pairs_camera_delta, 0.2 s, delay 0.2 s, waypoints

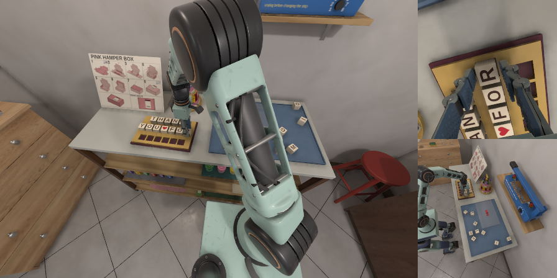R -111 -48 723, 0 59 81, -15 80 -59, 43. Base. Camera 1431, 0 -59 -81

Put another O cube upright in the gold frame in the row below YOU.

position x=+50 y=-46 z=-29 rotation rx=+0.3 ry=-2.7 rz=-6.9 | base forward=-1 left=+0 turn_left=+0.0
